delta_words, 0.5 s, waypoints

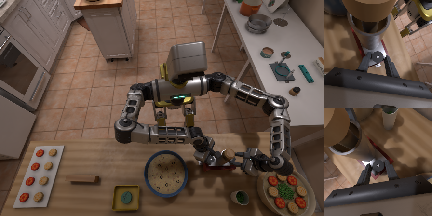R 205 797 152, 45 85 -28, -53 1 -85, 40. L 316 797 150, -45 85 28, 52 0 85, 39. Base. Camera 911, -4 87 49, 100 5 0

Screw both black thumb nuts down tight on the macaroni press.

R left 40 up 50 away 20 ccw 7 open 30 L right 40 up 50 away 10 ccw 8 open 31
